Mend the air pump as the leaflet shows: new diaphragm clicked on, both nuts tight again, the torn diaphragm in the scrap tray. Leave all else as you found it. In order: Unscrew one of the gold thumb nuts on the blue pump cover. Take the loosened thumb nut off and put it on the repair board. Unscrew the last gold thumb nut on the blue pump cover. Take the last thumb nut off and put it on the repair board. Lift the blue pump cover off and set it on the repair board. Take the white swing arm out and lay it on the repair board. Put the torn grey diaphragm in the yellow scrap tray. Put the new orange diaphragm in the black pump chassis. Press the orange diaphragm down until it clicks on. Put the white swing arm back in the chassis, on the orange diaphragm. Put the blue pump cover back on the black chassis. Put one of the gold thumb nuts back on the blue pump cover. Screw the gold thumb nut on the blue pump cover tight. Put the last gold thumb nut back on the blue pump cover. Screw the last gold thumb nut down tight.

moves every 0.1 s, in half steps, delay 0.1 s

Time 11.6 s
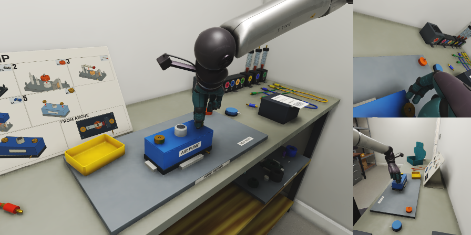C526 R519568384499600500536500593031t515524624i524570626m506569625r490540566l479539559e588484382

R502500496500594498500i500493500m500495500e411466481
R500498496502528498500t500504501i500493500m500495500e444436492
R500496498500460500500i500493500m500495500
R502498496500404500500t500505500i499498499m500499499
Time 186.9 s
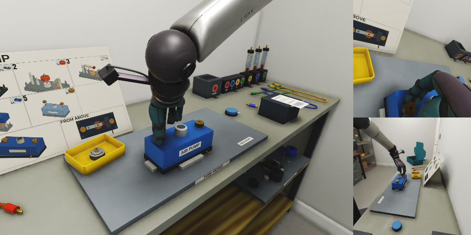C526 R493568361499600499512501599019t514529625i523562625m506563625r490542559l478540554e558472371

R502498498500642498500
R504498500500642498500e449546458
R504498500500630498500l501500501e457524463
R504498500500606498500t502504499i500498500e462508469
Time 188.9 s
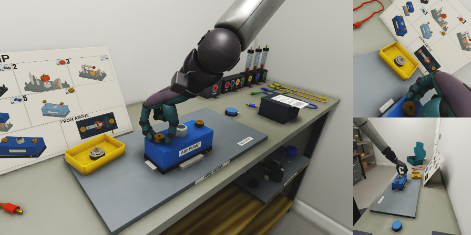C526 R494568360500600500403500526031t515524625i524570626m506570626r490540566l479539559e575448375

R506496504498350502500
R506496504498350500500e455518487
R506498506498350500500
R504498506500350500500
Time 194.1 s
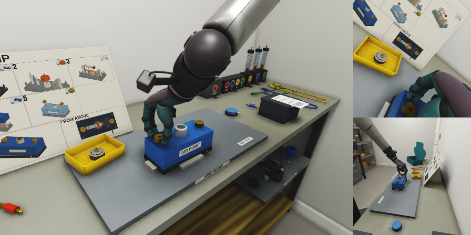C526 R493568361500600500422500563032t515523624i524570626m507570625r490540566l478539559e573452376

R506496500500350502500l501500500
R508496503500350502500
R508496503500350500500e467488483
R508498505500350500500e451514484
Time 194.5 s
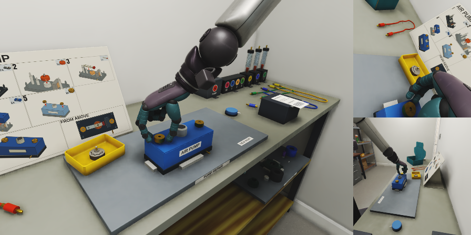C526 R494568360500600500400500495032t515523624i524570626m507570625r490540566l479539559e575447375

R506498504498350500500e437536483
R504498504498350500500
R504498504500350500500
R502498504500352498500t500505500i500495500m500495500
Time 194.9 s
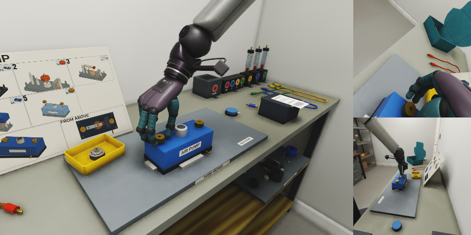C526 R494568361499600500436500423032t515523624i524570626m507570625r490540566l479539559e566450372

R502498502500364498500
R500498502500390498500t500505500i500494500m500495500
R500500500500454498500t500504500i500494500m500495500
R500500500500522498500t500504500i500494500m500499500
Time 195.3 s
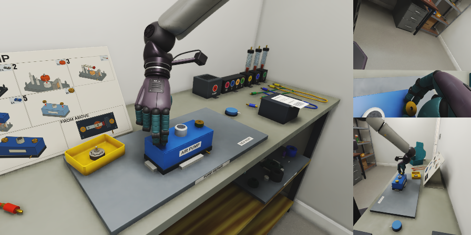C526 R494568361499600500512500401021t515529624i524564626m506565626r490540566l479539559e552461366

R502498500500582500500t500499500i500494500
R502498500500620500500t500504499i500498499m500497499r500500499e575446538
R502498500500640500500r500500497l500500498
R502498500500650500500i499500499
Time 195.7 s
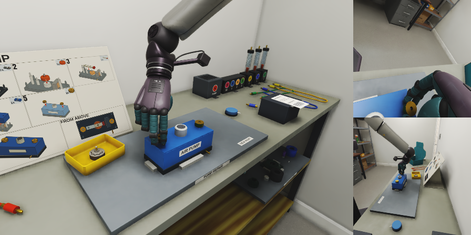C526 R494568361500600500472500404018t515529624i524561626m507565626r490540566l479539559e561454371

R502496500500652502500t501504499r500500497l500500497
R502496500500652502500r500501498
R504498500500652502500l500501498
R504498500500650500500r500501498e547504520
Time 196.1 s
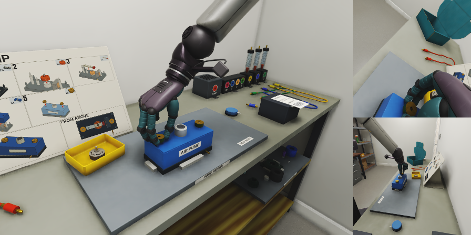C526 R494568360500600500415500447018t516529624i524561625m507564626r490540562l479539556e570448374

R506498502500650500500
R506498502502650498500
R506498500502650498500
R506498500502650498500e441560489
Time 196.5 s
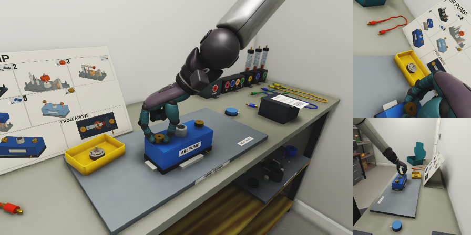C526 R493568360500600498407500537019t515529624i524561625m507564626r490541561l479540555e575453377

R504498500502650498500
R506498500502650498500e412566469
R506498500502650498500
R506498500502650496500
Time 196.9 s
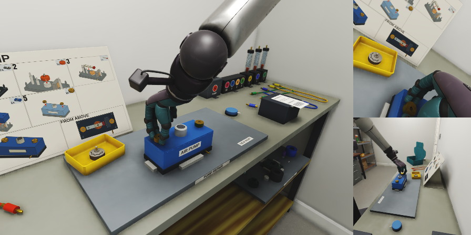C526 R493568361499600499464501593019t515529624i524562625m507564626r490541560l479540555e563462373

R504498500502650496500e425574458
R504498498500650496500
R506498498500650498500
R506498498500648498500
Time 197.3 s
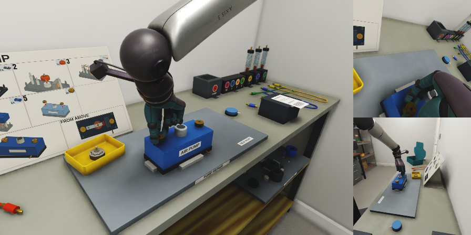C526 R493568361499600500536501593019t515529624i524561625m507564626r490541560l479540555e554471368

R506498498500634498500
R506498498500616498500e474534474
R506498498500578498500
hold
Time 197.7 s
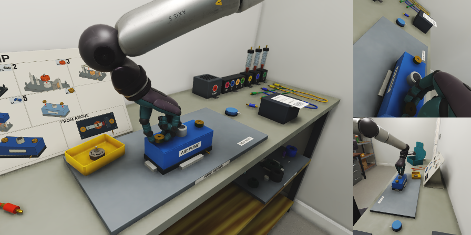C526 R494568361500600500593500537019t515529624i524561625m507564626r490541560l479540555e547480363

hold
hold
hold
hold
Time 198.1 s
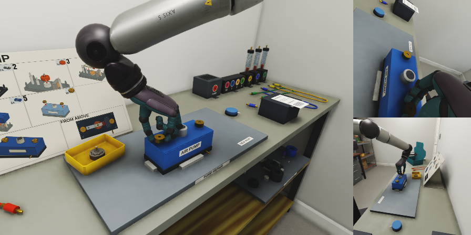C526 R494568361500600500597500525019t516529624i524561625m507564626r490541560l479540555e547481362

R502496498500468502500t500502500m500499500
R502496498500434502500t499500500i500499500m500499500
R500494496500396502500t500498500i500502500m500502500
R502496496500372500500t500496500i500504500m500504500
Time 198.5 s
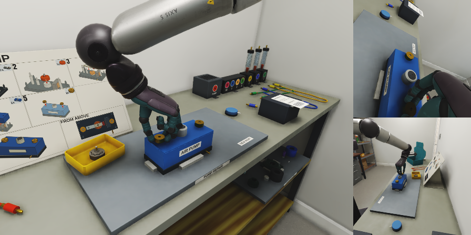C526 R494568361500600500590500543020t516528625i524562625m507564626r490541560l479540555e548477363

R502496496500358500500t499494500i500508500m500507500r500500501l500500501
R504498496500352500500t499497500r500500502l500499502
R504498498500350500500i500504500m500502500l500498503
R506498496500350500500r500500502e565432537
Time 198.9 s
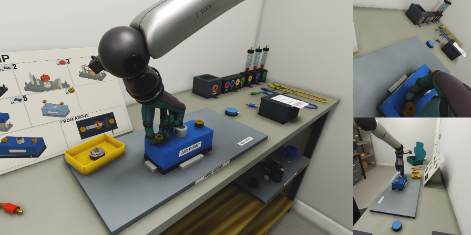C526 R493568361499600500544501590031t515523625i524569626m507570626r491541562l478540556e552469366

R506498494502350500500r500500502l500500502
R506498494502350500500l501500502e587440541
R506496494500350500500r499500502
R508496497500350500500
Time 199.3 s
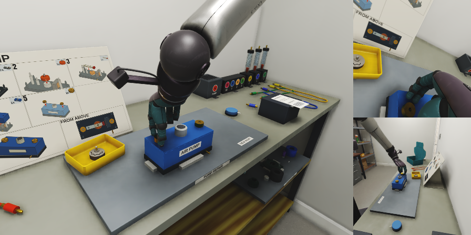C526 R493568361500600500464500593032t515523625i524570625m507570626r491541564l478539559e562458372

R508498499500350502500
R508498499500348502500r500499501
R506498500500350502500
R506496502500350502500
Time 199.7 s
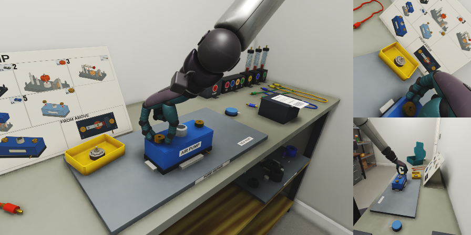C526 R494568361500600500407500536032t515523625i524570625m507570626r490541565l479539560e574449375

R506496504498350500500e479498490
R508498507498350500500
R506498506498350500500e441540485
R504498506500350500500
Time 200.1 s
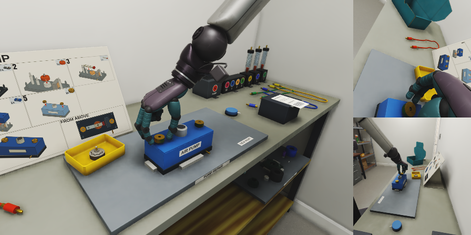C526 R494568360500600500416500446032t515523625i524570625m507570626r490540566l479539560e570449374

R502498504500350500500
R500498504500352500500t500506500i500495500m500494500
R500498502500366498500
R498498502500390498500t500506500i500495500m500494499
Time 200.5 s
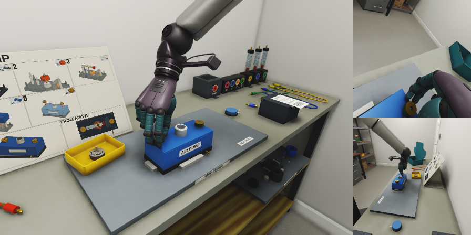C526 R495568361499600500473500404029t515525625i524569626m507569626r490540566l479539560e561456371

R498498500500454498500t500505500i500495500m500498499
R502500500498522500500t500505500i500495500
R504498500500584500500t500500499i500494500
R504498500500620500500t500505498i500498499m500497499r500500499l500501499
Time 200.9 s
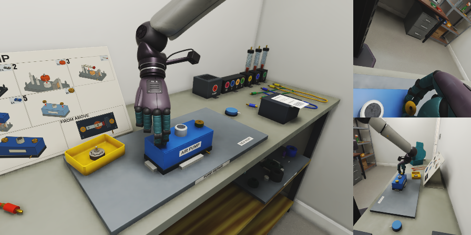C526 R494568361500600500510500401019t515530625i524563626m507565626r490540566l479539560e553461367

R502498498500640500500m499496499r500500497l500500498
R500496500500650502500t502505499i499500499m499495499l500500497e582434528
R500496500500654502500r500500497
R502496500498654500500r500501498l501501498
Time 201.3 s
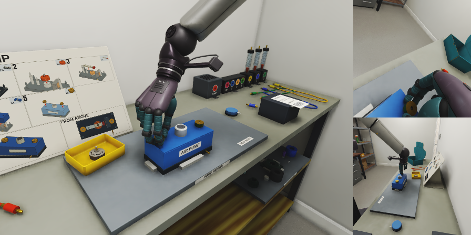C526 R494568361500600500436500423018t516530624i524562625m506565626r490540563l479539557e568450373

R504498500500652500500t499505499m500497499r500501498
R504498500500650500500l500501499
R504498500502650500500e523522516
R504498500502650500500
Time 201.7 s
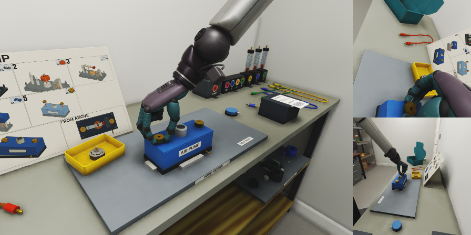C526 R494568360500600499401500486019t515530625i523562625m506564626r490541561l479540556e574447375

R506498502502650498500
R506498502502650498500e439556487
R506498502502650498500
R506498500502650498500e414566469
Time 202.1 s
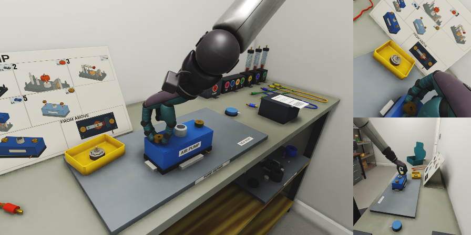C526 R493568360499600498423501563019t515530625i523562625m506564626r490541561l478540555e571453375

R506498500502650498500
R506498500502650496500
R506498500502650496500
R506498498500650496500e435574461
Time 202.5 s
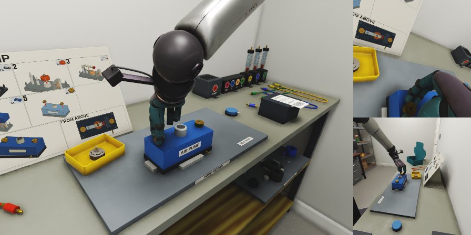C526 R493568361499600499495501600019t515529625i523562625m506564626r490541561l478540555e558463371

R506498498500650498500
R506498498500648498500
R506498498500636498500
R506498498500616498500
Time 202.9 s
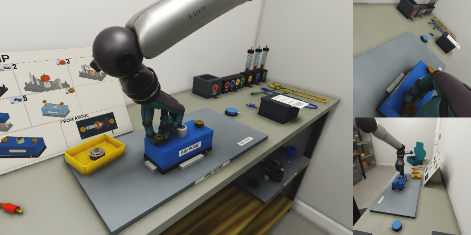C526 R493568361499600500577501564019t515530625i523562625m506564626r490541561l478540555e548476364

R506498498498578498500
hold
R504498498500516500500
hold
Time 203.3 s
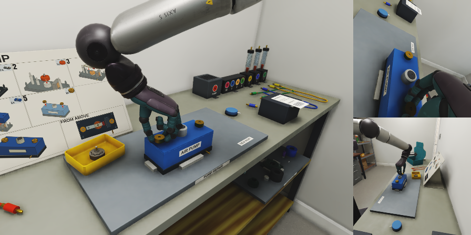C526 R494568361500600500597500526019t515529625i523562625m506564626r490541561l478540555e547481362

hold
hold
R502496498500466500500t501504499m500498499
R502496498500434500500t500501500m500499500e509476509
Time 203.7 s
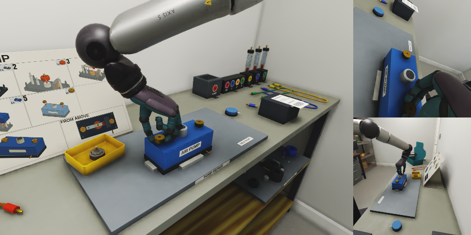C526 R494568361500600500597500525019t515529625i523562625m506564626r490541561l478540555e547480362

R502494498500396502500t500499500i500501500m500501500
R502496498500374502500t499497500i500503500m500503500
R502496496500358500500t499495500i500505500m500506500
R504498496500352500500t499495500i500506500r500500502l500500502e546434534
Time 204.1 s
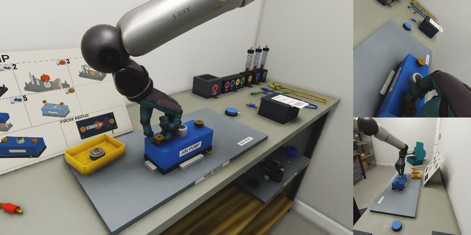C526 R493568361499600500569501572023t515527625i523564625m506566626r490541561l478540555e550472365

R504498496500350500500l500499503
R506498496500350500500t500499499r500499503l501499503
R506496494502350500500r500500502e577436540
R506498494502350500500r500500502
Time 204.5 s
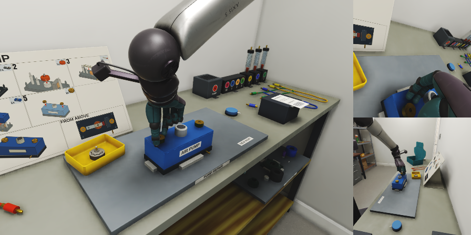C526 R493568361500600499504501600032t515523625i523569625m506570626r490540563l478539558e557464370

R506498494500350500500r500500502l500500501
R506498496500350502500m500499499e588446529
R508498497500350502500
R508498499500350502500
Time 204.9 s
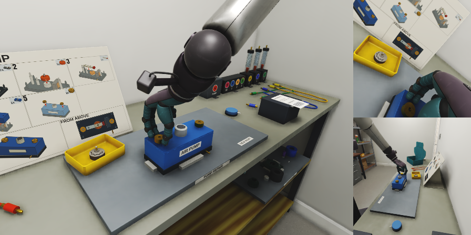C526 R493568361501600500429500570031t515523624i523569625m506570626r490540566l479539559e570454375

R508496501500350502500
R506496504500350502500
R506496504498350500500e469492486
R506496506498350500500
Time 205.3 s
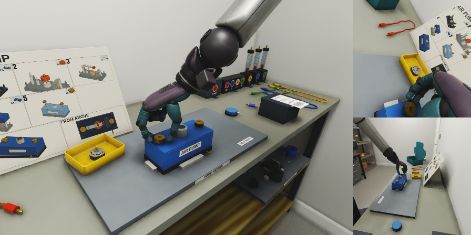C526 R494568360500600501400500495031t515523624i523569625m506569625r490540566l479539560e575447375

R504496506500350500500
R504498506500350500500e423554478
R502498504500350500500
R500498504500354498500t500504500i500496500m500496500
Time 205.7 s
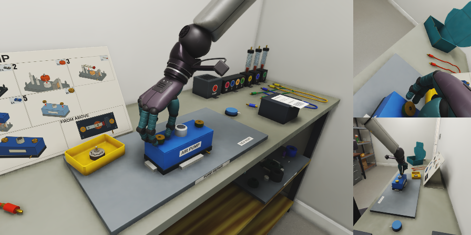C526 R494568361499600501445500417031t515523624i523569625m506569625r490540566l479539560e564453372

R500498502500366498500
R498498502500390498500i500496500m500496500
R498498500498454498500t500503500i500496500
R500500500498522500500t500503500i500496500m500501500
